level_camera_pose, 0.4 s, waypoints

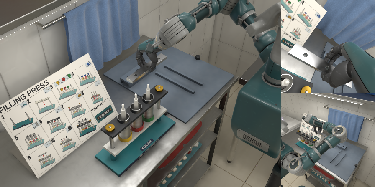R 16 767 971, 0 100 1, -73 0 68, 24, tips 15 28 124, 24 66 125, 6 67 125, -10 43 56, -22 41 51. Base. Camera 1036, -1 68 73, 100 1 0
R504692493500600501427500568024t500500500i500500500m500500500r500500500l500500500 B500500500

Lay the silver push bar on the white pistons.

R495686465500600500426500568009t505536484i497482494m499482493
